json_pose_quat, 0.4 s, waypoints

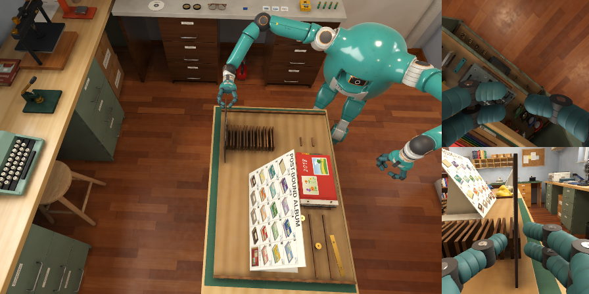R 634 -480 898, 87 49 0, 49 -87 0, 16, tips 0 -17 145, 12 16 146, -12 16 147. L 576 301 928, 0 0 -100, 37 93 0, 16, tips 0 17 130, 12 -16 130, -12 -16 130. Base. Camera 1357 -43 2002, -40 -26 -88, -55 84 0
{"right": {"position": [0.634, -0.480, 0.898], "rotation": [0.180, -0.685, -0.181, -0.683], "gripper": 0.016, "thumb": [0.000, -0.017, 0.145], "index": [0.012, 0.016, 0.146], "middle": [-0.012, 0.016, 0.147]}, "left": {"position": [0.576, 0.301, 0.928], "rotation": [0.001, -0.188, -0.982, 0.000], "gripper": 0.016, "thumb": [0.000, 0.017, 0.130], "index": [0.012, -0.016, 0.130], "middle": [-0.012, -0.016, 0.130]}, "base": [0.000, 0.000, 0.000]}

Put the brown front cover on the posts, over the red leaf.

{"right": {"position": [0.718, -0.432, 0.895], "rotation": [0.178, -0.685, -0.180, -0.683]}}
